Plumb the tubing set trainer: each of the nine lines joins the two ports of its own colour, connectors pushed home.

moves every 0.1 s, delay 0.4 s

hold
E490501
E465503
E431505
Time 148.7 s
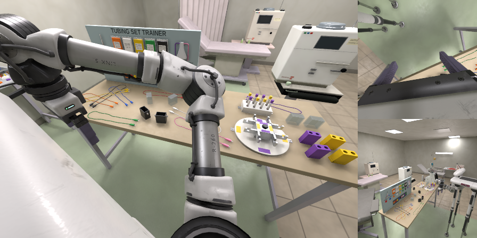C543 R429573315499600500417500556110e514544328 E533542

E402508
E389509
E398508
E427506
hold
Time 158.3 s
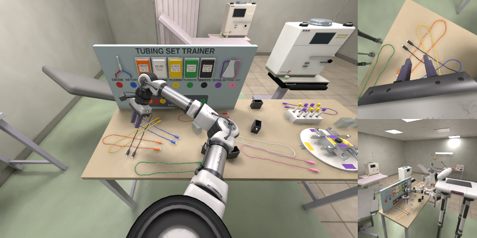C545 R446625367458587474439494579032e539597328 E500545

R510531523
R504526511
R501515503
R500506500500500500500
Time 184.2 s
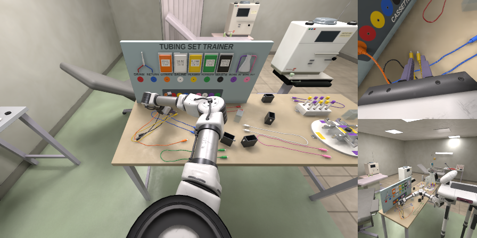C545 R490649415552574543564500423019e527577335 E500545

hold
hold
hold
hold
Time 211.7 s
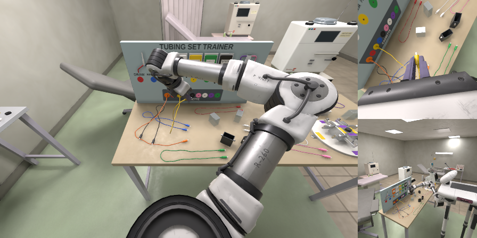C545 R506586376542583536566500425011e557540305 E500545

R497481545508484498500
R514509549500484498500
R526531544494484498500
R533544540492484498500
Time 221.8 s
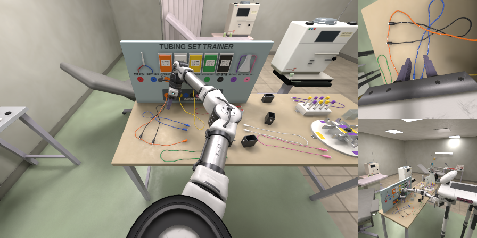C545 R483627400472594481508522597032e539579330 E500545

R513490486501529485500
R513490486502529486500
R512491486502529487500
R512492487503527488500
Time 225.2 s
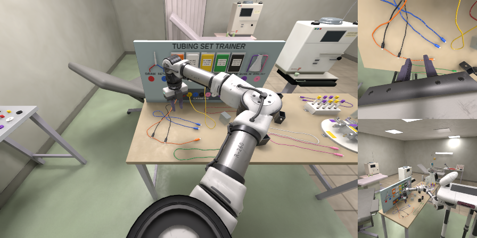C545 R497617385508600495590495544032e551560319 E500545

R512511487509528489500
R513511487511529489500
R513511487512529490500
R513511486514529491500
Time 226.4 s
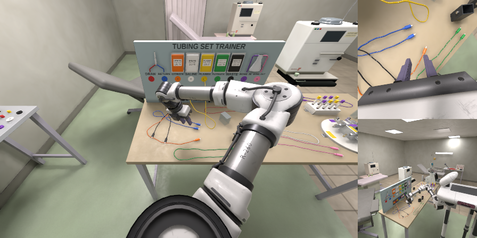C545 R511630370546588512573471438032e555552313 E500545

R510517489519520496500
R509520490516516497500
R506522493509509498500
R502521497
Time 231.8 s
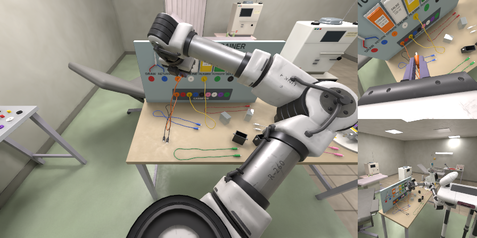C545 R503568389521576562592506460011e562547303 E500545

R491552548501485499500
R491552547504485498500
R492549547505488499500
R494544545504490499500
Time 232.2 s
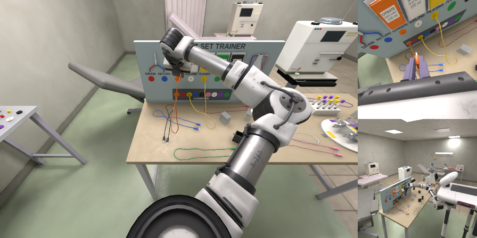C545 R500584411511579561598502480011e557557313 E500545

R496533543503494499500
R498521539502497499500
R499511532501499500500
R500505524
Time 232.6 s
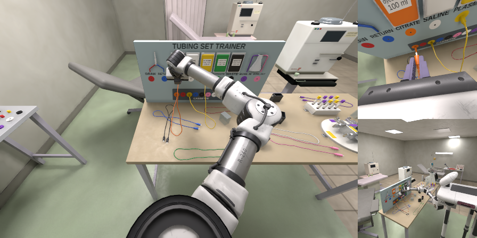C545 R497603429501576565600501497011e553570320 E500545

R500502514
hold
hold
hold
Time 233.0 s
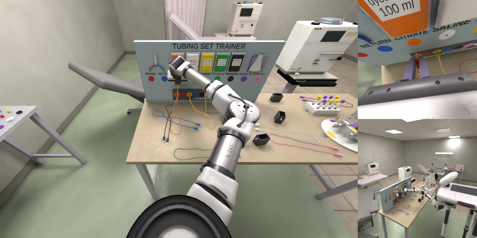C545 R497609441500575567600500500011e546573325 E500545

hold
R499501504
R499500508
R499500510
R499499508
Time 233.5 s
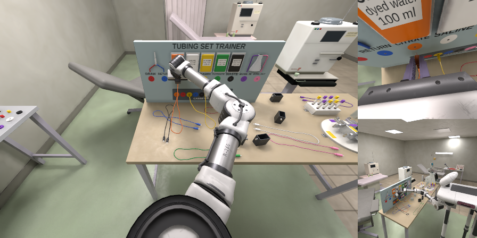C545 R497609444500574567600500500011e543574327 E500545

R499500506
R500499505
R501500506
R500500506
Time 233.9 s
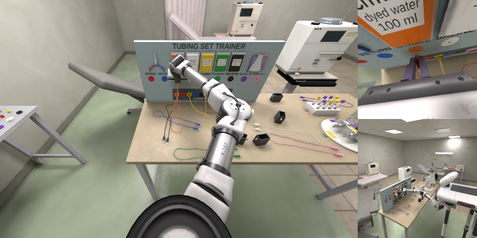C545 R497610446500575567600500500011e540574329 E500545

R500501506
R500501507
R500501507
R500501507
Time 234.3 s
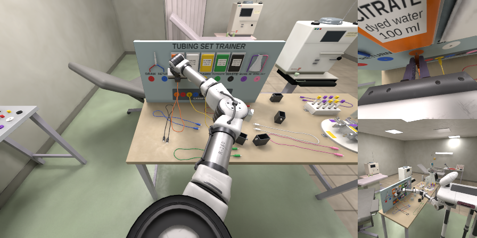C545 R497609448500575566600500500011e539574330 E500545

hold
hold
R500501508
R500501510
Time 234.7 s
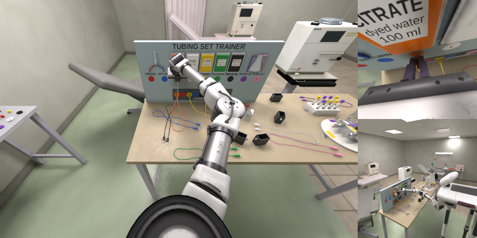C545 R497610449500575566600500500011e537574331 E500545

R500501511
R500502512
R500502512
R500502512
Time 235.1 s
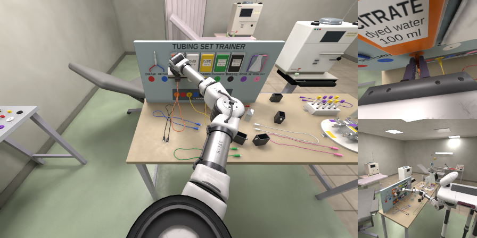C545 R497610450500576565600500500011e537574331 E500545

hold
hold
R500501507
R500501503
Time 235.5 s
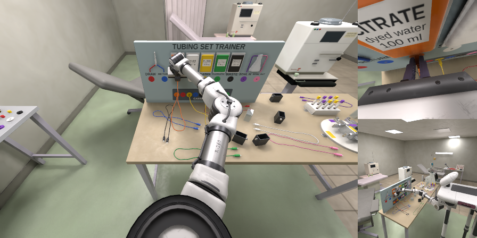C545 R497610451500576565600500500011e535574332 E500545

R500500500
R500500499
hold
hold
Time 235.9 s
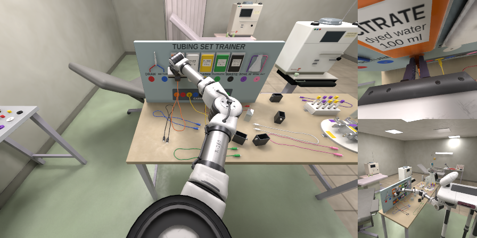C545 R497610450500576565600500500011e536574331 E500545

hold
hold
R500499498500500500521
hold
hold
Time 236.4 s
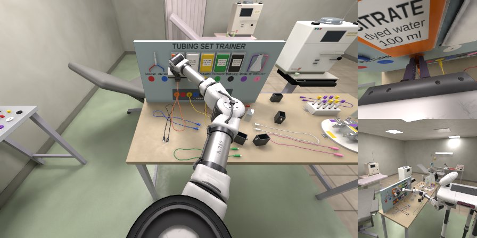C545 R497610450500574567600500500011e537574330 E500545

hold
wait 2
R500501501
hold
R499495494
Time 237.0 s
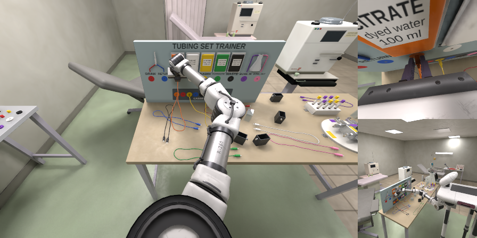C545 R497609450500574567600500500031e538574330 E500545

R498486483
R495482470498496497500
R491486459493489491500
R489493457489482486500
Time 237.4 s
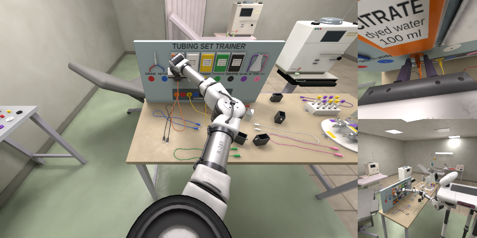C545 R497609450500574567600500500032e538574330 E500545

R490499462487477484500
R492502468486475484500
R492502471485473484500
R491502471485472485500
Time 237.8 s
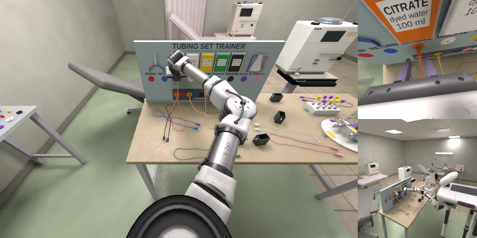C545 R495604439500577564600495506032e544570326 E500545

R491502471485472487500
R492503470485472488500
R493503471485471490500
R492503471486470491500
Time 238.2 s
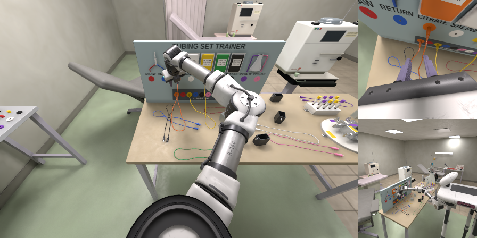C545 R491604424499589546586477546032e545563325 E500545

R492502471486470493500
R492503471486469495500
R493504471485469496500
R493505471485469497500
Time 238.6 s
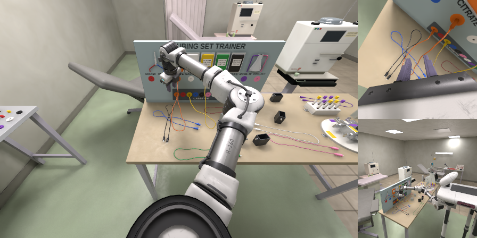C545 R488605413499596529561477576032e543561325 E500545

R492506471486470499500
R492508472486470501500
R493511473486469502500e495502503
R493513475486469504500e494494502
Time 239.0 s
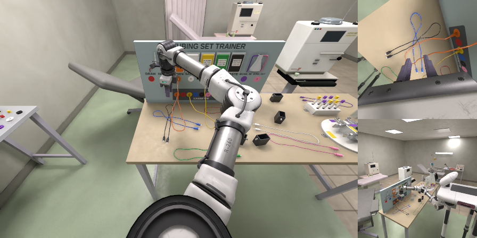C545 R484606400498600507516494598032e541562327 E500545

R494514476486470505500e494494502
R494515477486470507500e493497503
R495518479486470509500e492499504
R496520482486471510500e491503505
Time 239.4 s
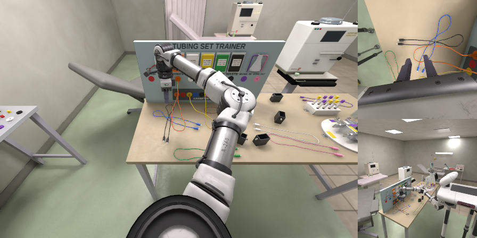C545 R482609390498599489479510597032e540563328 E500545

R496521484486472511500e490509507
R497523487486472513500e488511508
R498523489486472515500e485509509
R498524492486473516500e482510509
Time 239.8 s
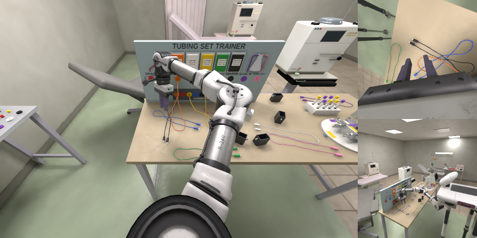C545 R479615381498595469440523576032e537561328 E500545

R498525494486474517500e480516510
R499528496488477516500e481519509
R500534497490482515500e484524508
R500534498493488511500e487522506
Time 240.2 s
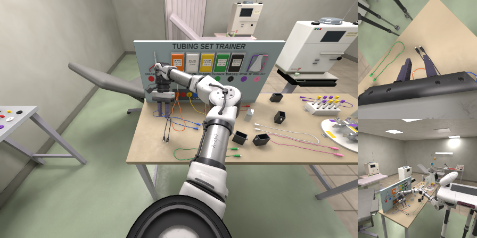C545 R478625375498585448409520537032e531566332 E500545

R500530499497494505500e492519504
R500520500500498501500
R500510500
hold
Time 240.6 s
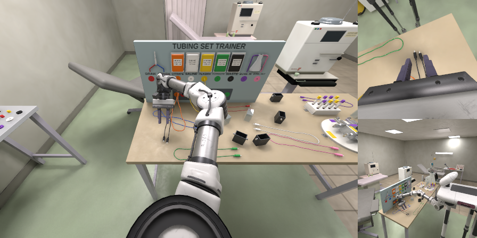C545 R478636373498576435401505509032e525572335 E500545

hold
hold
hold
hold
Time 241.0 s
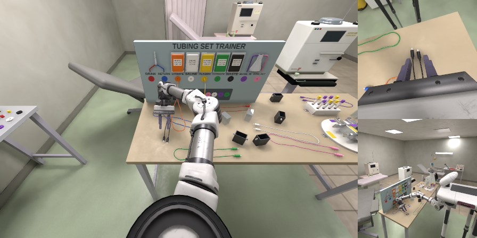C545 R477645373498574433400500504032e523578336 E500545

hold
hold
hold
R500500500500500500489
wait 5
R500504496
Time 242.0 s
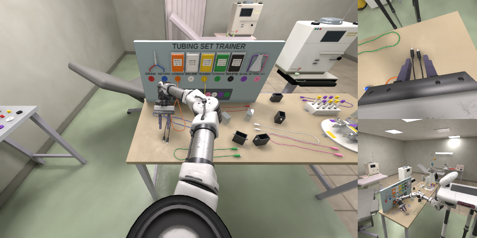C545 R477645373498574433400500504031e523578336 E500545

R499511489
R499520483500499500500
R498526482
R499526487
R499522493
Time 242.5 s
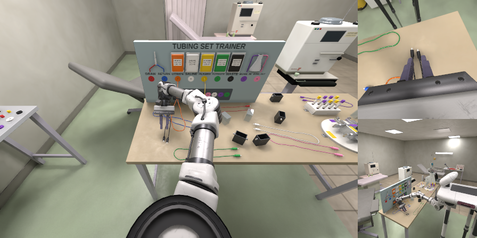C545 R477645372498574433400500504021e523578336 E500545

R500514498
R500507500
hold
hold
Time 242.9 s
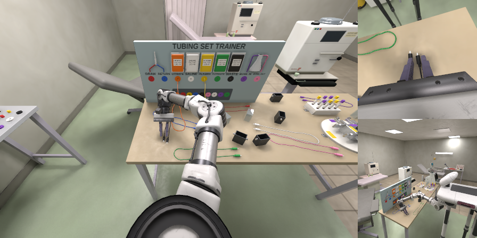C545 R477654366498574433400500503021e527582335 E500545

hold
hold
R500505498500500501479
R500504499
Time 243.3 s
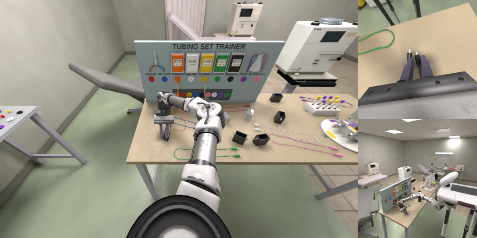C545 R477656366499574433400501503021e527583335 E500545

R500504499
hold
hold
hold
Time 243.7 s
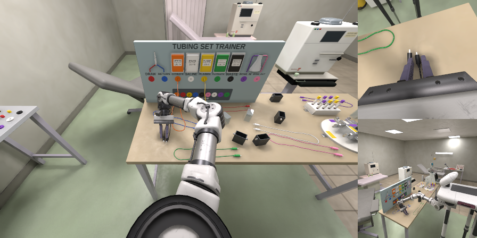C545 R477656366499574432400501503021e527583335 E500545

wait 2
R500486499
R499468499
R499449501501501499500e505467498
R498440503501501498500
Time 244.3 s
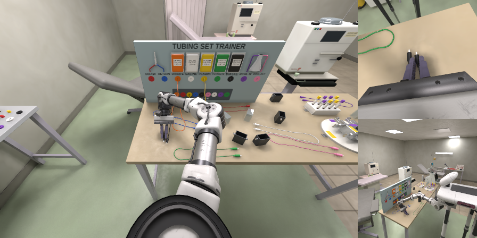C545 R477657366498574433400500503012e527584335 E500545

R497434506502503497500
R495434508502504496500
R495435510503506495500
R494435511504508494500e488463496
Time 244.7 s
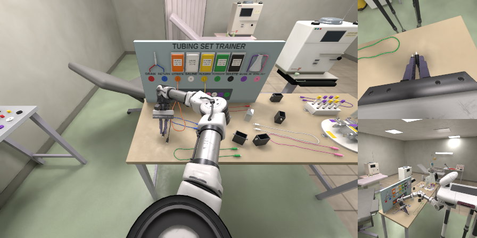C545 R476640366498575434400501504012e529573334 E500545

R494435511505510492500e486461494
R494435512506511491500e482459492
R494436512507512491500e477454489
R495437513509513492500e471448484
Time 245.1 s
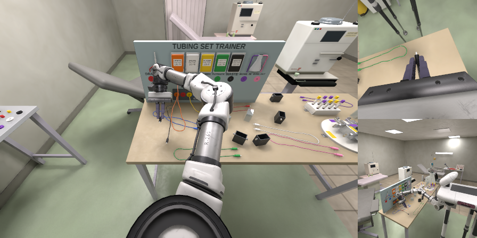C545 R475613370498578437401507512012e527559332 E500545

R495436514514513493500e477453482
R495441514517512493500e487468484
R497462510513508496500e497484491
R499486504e500495497
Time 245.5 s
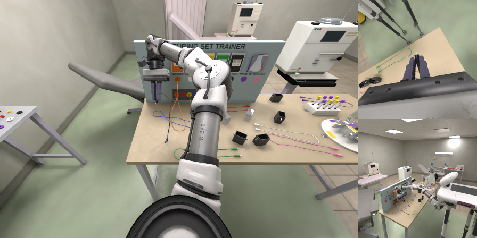C545 R472587375498584446406517530012e518540328 E500545

R501499502e501500500
Re500501501
hold
hold
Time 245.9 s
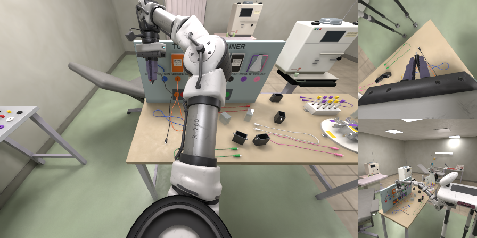C545 R471570379498592461411517543012e514531324 E500545

R500501500
hold
R500502500
hold
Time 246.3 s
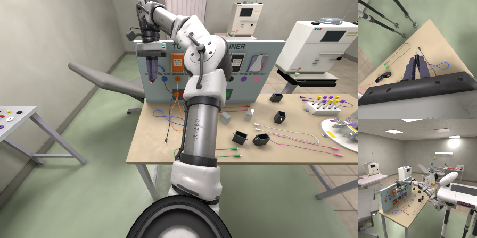C545 R471570379498592461411517543012e514532324 E500545

hold
hold
R497484502502502506500
R494468505503504514500
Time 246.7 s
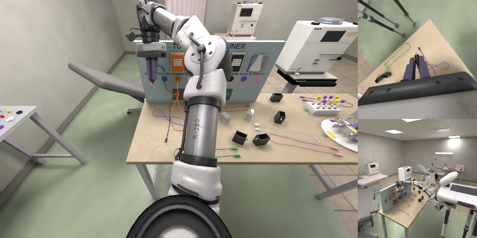C545 R471571379498592461411517543012e514532324 E500545

R492452507504508522500
R490445509504510526500e512503498
R489439510503512529500e512507502
R489438511502512530500e508508502
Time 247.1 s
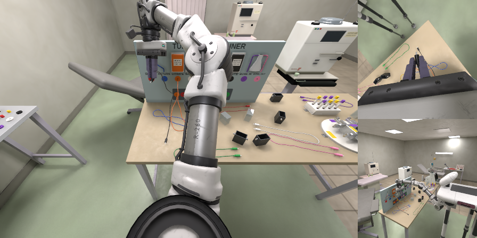C545 R470565380489592463411508546012e516531323 E500545

R490438510501512530500
R490439510501512530500
R490439510500513531500
R491438510500513531500
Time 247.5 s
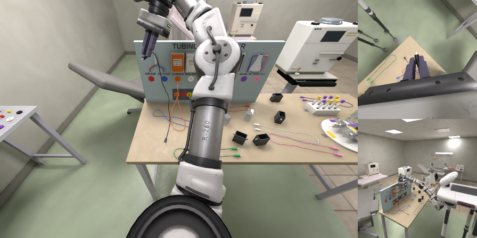C545 R467545384455584470421478557012e519532323 E500545

R492436511498513530500e513505498
R493434511497513530500
R493433511495512530500
R494431510493512530500
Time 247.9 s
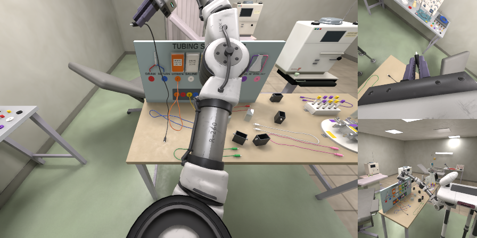C545 R463517389418554484452447569012e523532322 E500545

R495429508492511530500
R497429504491509529500
R499436495492506525500
R501447485493502519500
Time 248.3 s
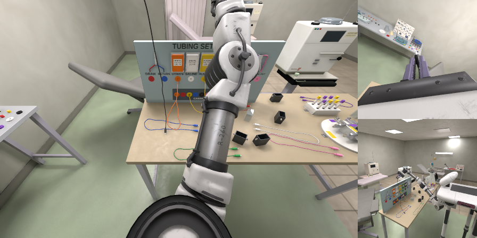C545 R460494392402522496483438577012e526534321 E500545

R503464478495498512500
R504478478496496507500
R503491486498497503500
hold
